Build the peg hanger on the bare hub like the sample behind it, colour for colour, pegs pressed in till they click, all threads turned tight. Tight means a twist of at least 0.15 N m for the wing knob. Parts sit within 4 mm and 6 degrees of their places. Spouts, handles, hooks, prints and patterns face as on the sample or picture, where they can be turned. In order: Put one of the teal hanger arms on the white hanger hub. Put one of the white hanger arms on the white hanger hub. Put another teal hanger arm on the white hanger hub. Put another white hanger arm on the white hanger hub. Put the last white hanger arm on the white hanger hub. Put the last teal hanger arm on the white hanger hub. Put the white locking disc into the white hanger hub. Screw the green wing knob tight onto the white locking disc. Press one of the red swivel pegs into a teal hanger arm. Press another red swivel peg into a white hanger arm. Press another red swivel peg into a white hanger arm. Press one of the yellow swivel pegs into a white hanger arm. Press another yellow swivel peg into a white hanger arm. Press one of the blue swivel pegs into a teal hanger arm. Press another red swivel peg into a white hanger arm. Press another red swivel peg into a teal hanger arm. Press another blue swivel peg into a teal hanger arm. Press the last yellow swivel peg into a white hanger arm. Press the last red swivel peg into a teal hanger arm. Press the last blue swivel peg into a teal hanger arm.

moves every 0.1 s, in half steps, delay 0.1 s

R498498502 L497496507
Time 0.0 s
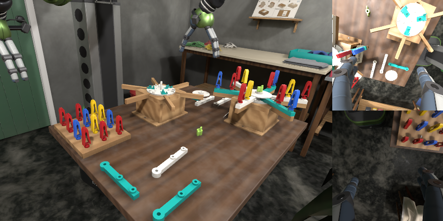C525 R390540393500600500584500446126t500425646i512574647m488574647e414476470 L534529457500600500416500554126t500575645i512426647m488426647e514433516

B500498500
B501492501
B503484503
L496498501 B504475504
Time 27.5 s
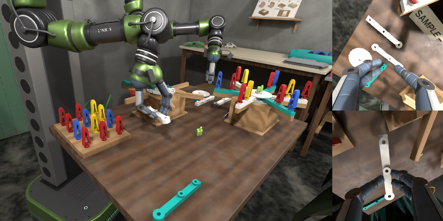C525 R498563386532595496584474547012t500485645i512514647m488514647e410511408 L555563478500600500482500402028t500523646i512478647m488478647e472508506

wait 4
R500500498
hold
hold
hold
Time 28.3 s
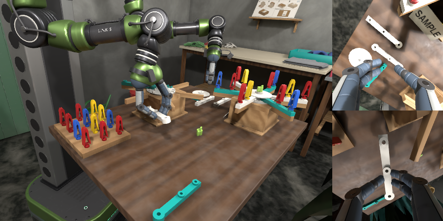C525 R498563386532595497584474547012t500485645i512514647m488514647e410511408 L555563478500600500482500402028t500523646i512478647m488478647e472508506

hold
R494494511497484503500
R491488525493468508500
R487484536492456512500
R488482538491450516500
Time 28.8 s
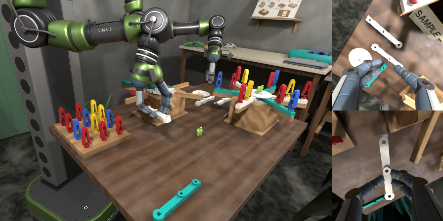C525 R498563387531595497581475553012t500485645i512514647m488514647e409511409 L555563478500600500482500402028t500523646i512478647m488478647e472508506

R486484538492450518500
R488484538494450518500
R488482539496450519500t500509497i500491496
R488482538496450519500
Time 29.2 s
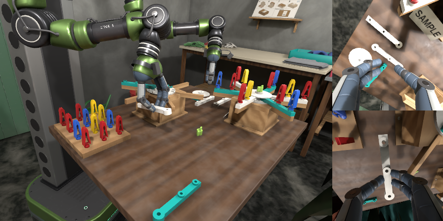C525 R496561393522597500566485573012t500485645i512514647m488514647e409511410 L555563478500600500482500402028t500523646i512478647m488478647e472508506

R488482538498450521500
R488484538499450523500
R490484537500450520500
R488484538500450518500
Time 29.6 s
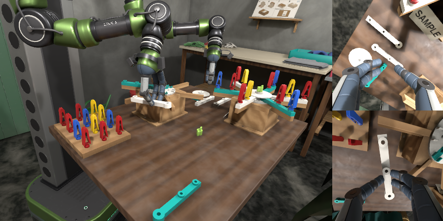C525 R494558399511599503545492589012t500485645i512513646m488514646e410511412 L555563478500600500482500402028t500523646i512478647m488478647e472508506

R486484538501448512500
R484482540499448506500
R484482540500446502500
R484482540500446500500
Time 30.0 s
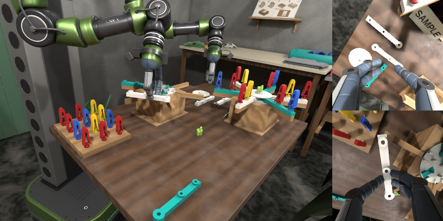C525 R493556405501600505520495598012t500485645i512513646m488514646e410511413 L555563478500600500482500402028t500523646i512478647m488478647e472508506

R486482540500446500500
R484484540500446500500
R487482542502446500500
R485482542502446500500
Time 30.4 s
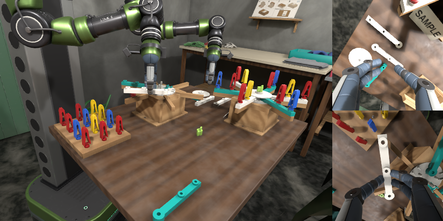C525 R491553411500600505491495599012t500485645i512513646m488514646e405512414 L555563478500600500482500402028t500523646i512478647m488478647e472508506

R485482542502446500500
R484482540500446500500
R484484540500446500500
R486486540500446498500
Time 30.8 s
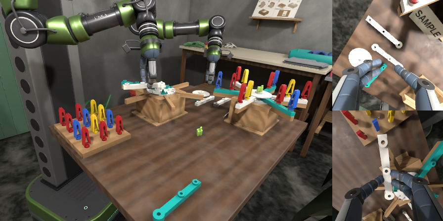C525 R488551418498600505463494593012t500485645i512513646m488514646e400513414 L555563478500600500482500402028t500523646i512478647m488478647e472508506

R486498540500446500500
R485514536502450500500
R490532527502464500500
R492542518502478500500
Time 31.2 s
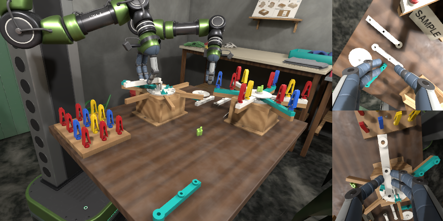C525 R487550424496600504438495578012t500485645i512513646m488514646e397513413 L555563478500600500482500402028t500523646i512478647m488478647e472508506

R494536510
hold
R498508500500498498500
hold
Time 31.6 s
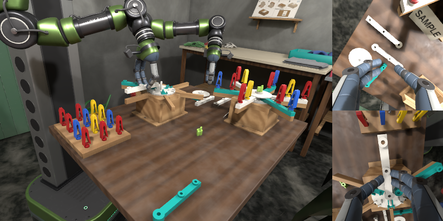C525 R486555427496600504431494572012t500485645i512513646m488514646e394513413 L555563478500600500482500402028t500523646i512478647m488478647e472508506

hold
hold
R496508499
R493516497502502500500
R493524497
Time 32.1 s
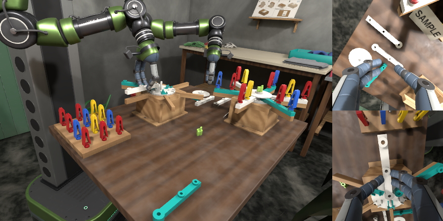C525 R486556426497600504430495572012t500485645i512513646m488514646e394513412 L555563478500600500482500402028t500523646i512478647m488478647e472508506

R495524497
R498518498
R498510498
hold
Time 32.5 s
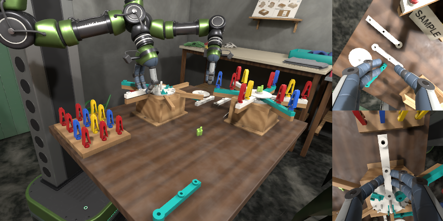C525 R485560426497600505431494572012t500485645i512513646m488513646e393513412 L555563478500600500482500402028t500523646i512478647m488478647e472508506

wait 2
R498498500t500507498i500494498m500493498
Rt500502499i500498499m500498499
R498496500t500499500i500501500m500501500
Rt500498500i500502500m500502500
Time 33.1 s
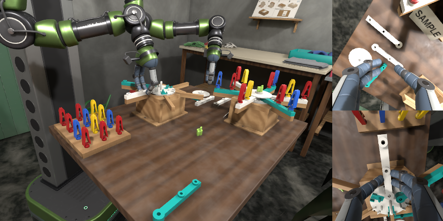C525 R485560426497600505431494572013t500484645i512514646m488514647e392513412 L555563478500600500482500402028t500523646i512478647m488478647e472508506

Rt500497500i500503500m500503500
R498496498t500496500i500504500m500504500
R498478498t500495500i500506500m500506500
R500460492
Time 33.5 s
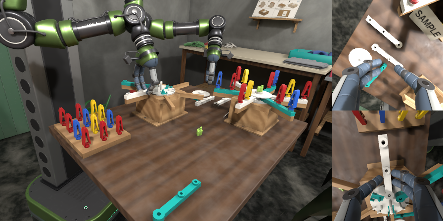C525 R485560426497600505431494572020t500480645i512517646m488518647e393513412 L555563478500600500482500402028t500523646i512478647m488478647e472508506

R507452468
R515458437t500499500i500502500
R522482405m500501500
R527508381500498500500
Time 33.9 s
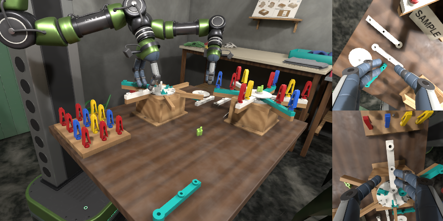C525 R487553421497600505431494572027t500477645i512522646m488521647e393513412 L555563478500600500482500402028t500523646i512478647m488478647e472508506

R530528368
R533538362498498500500
R532542360
R532544360
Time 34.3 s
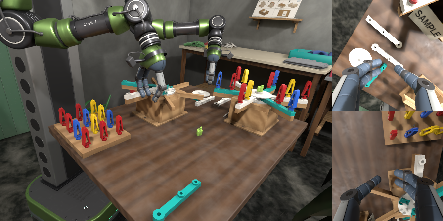C525 R492557401496600505430493571028t500477645i512522646m488522647e396513411 L555563478500600500482500402028t500523646i512478647m488478647e472508506

R533546362
R533544362498498498500
R533544362
R532544360
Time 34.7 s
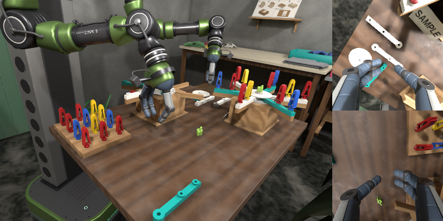C525 R498564379496600505430493571028t500477645i512522646m488522647e402512409 L555563478500600500482500402028t500523646i512478647m488478647e472508506

R533544362
R533544362
R533544362498498498500
R533542362
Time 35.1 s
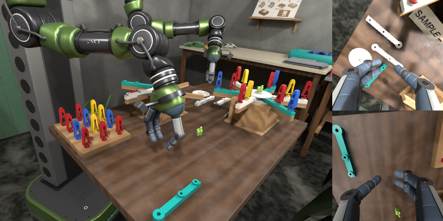C525 R503572358496600505429494571028t500477645i512522646m488522647e412510403 L555563478500600500482500402028t500523646i512478647m488478647e472508506

R532542366
R530538375
R524530396
R516522423
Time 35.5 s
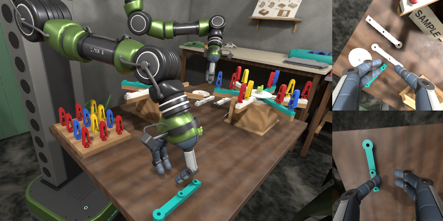C525 R509578337496600504429494570028t500477645i512522646m488522647e424505392 L555563478500600500482500402028t500523646i512478647m488478647e472508506

R509512455
hold
R500500492
hold
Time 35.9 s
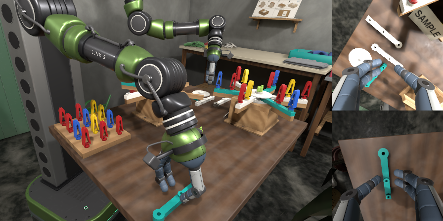C525 R510581330496600504429494570028t500477645i512522646m488522647e430501386 L555563478500600500482500402028t500523646i512478647m488478647e472508506

hold
hold
R498510498
R499520496500500502500
R497528497
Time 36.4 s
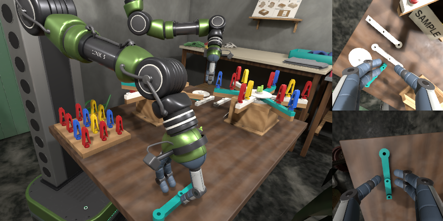C525 R510581329496600504429495570028t500477645i512522646m488522647e430500385 L555563478500600500482500402028t500523646i512478647m488478647e472508506

R498528498
R498520500
hold
hold
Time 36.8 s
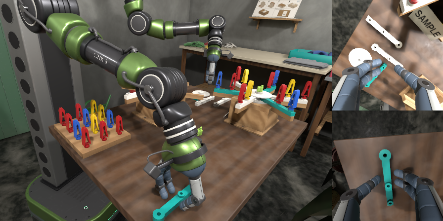C525 R510585329495600504429494570028t500477645i512522646m488522647e432499384 L555563478500600500482500402028t500523646i512478647m488478647e472508506

hold
hold
Rt500504500i500496500m500496500
R498500500t500505500i500495500m500495500
Rm500495500
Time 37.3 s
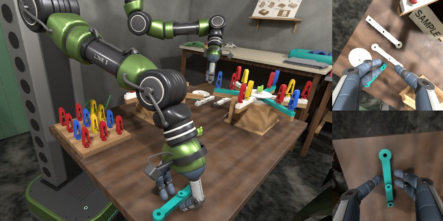C525 R510586329495600504429494570027t500478645i512521646m488521647e433498383 L555563478500600500482500402028t500523646i512478647m488478647e472508506

R498500500t500505500i500495500m500495500
Rt500505500i500495500m500495500
Ri500495500m500495500
Rt500499500i500498500m500499500
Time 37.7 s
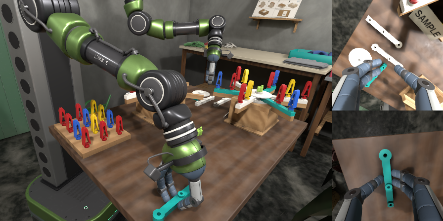C525 R511586329495600504429494570015t500484645i512516647m488515647e433498383 L555563478500600500482500402028t500523646i512478647m488478647e472508506

R498496502t500504499i500498499m500497499
R497480503t500508497i500495498m500494498
R497458507t500512495i500493497m500492496
R499428525
R500408547i500491497m500491497
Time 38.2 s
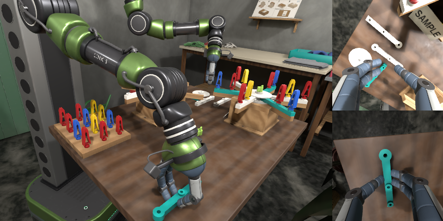C525 R510584329495600504429494570012t500486645i512514647m488514647e432499384 L555563478500600500482500402028t500523646i512478647m488478647e472508506

R501406580
R501414604
R501432625
R501448635
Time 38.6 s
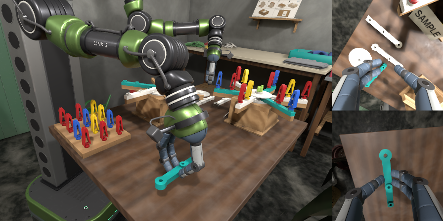C525 R511571339496600504429494570011t500486645i512514647m488514647e426504391 L555563478500600500482500402028t500523646i512478647m488478647e472508506

R501460641
R501466643
R501468643
R501468645
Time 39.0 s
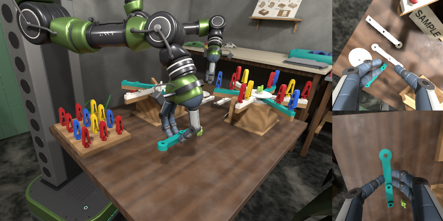C525 R511563360495600503429494570011t500486645i512514647m488514647e420508400 L555563478500600500482500402028t500523646i512478647m488478647e472508506

R503468645
R501470645502502500500
R503470643
R501470643
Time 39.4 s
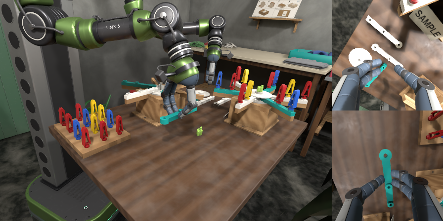C525 R512559382496600503429494570011t500486645i512514647m488514647e417509407 L555563478500600500482500402028t500523646i512478647m488478647e472508506

R501470643
R501470645
R501470645
R501470645
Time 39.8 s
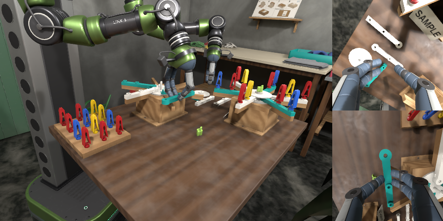C525 R513554405496600504430494571011t500486645i512514647m488514647e417509412 L555563478500600500482500402028t500523646i512478647m488478647e472508506

R501468643
R501470643
R501472643
R501482643 L498498498
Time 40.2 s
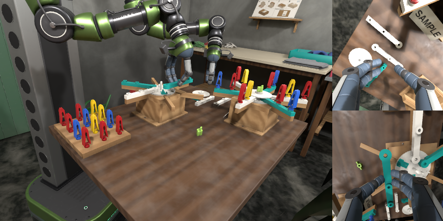C525 R513550427496600504430494571011t500486645i512514647m488514647e420508418 L555563478500600500482500402028t500523646i512478647m488478647e472508506

R500504631
R501528615
R499544578500502500500
R498548546
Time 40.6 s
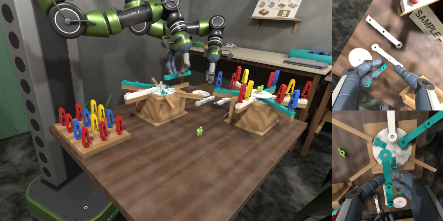C525 R514549448496600504430494571011t500486645i512514647m488514647e425506426 L555563478500600500482500402028t500523646i512478647m488478647e472508506

R496536519
R498520509502500500500
hold
R498500500t500509497m500490496
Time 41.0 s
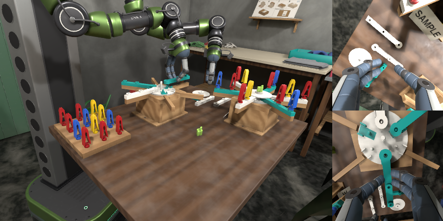C525 R514556454495600504430494571011t500486645i512514647m488514647e426505428 L555563478500600500482500402028t500523646i512478647m488478647e472508506

hold
hold
hold
hold
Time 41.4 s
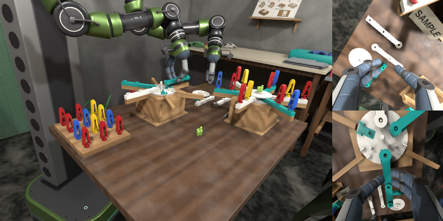C525 R514556454495600504430494571011t500486645i512514646m488514647e426505428 L555563478500600500482500402028t500523646i512478647m488478647e472508506

hold
R498498498
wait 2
R498506498
R498516498
R498522498
R498524498
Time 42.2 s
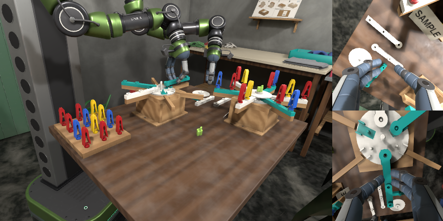C525 R514557454495600504430494571011t500486645i512514646m488514647e426505428 L555563478500600500482500402028t500523646i512478647m488478647e472508506

hold
hold
R498502498
hold
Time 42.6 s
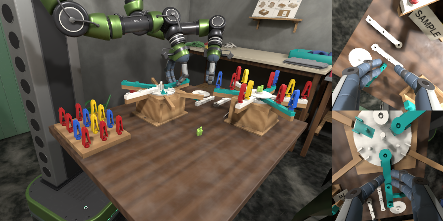C525 R514560454495600504430494571011t500486645i512514646m488514647e425505428 L555563478500600500482500402028t500523646i512478647m488478647e472508506

hold
Rt500505498i500496498m500495498 L504492501502494500500
R498498498t500501500i500499500m500500501 L511486502502486500500
Rt500498500i500502500m500502500 L522474505502474500500
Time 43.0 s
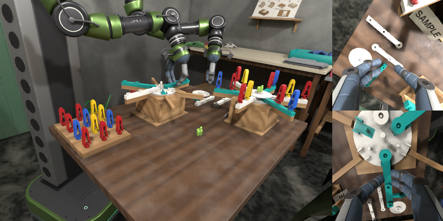C525 R514560454495600504430494571012t500485645i512514646m488514647e425505428 L555563478500600500483500401028t500523646i512478647m488478647e472508506

Rt500497500i500503500m500503500 L530464508502464500500
Rt500496500i500504500m500504500 L537458510502456500500
R498494500t500492500i500507500m500508500 L539454510502452500500
R498478500t500491500i500509500m500509500 L541452511502452500500
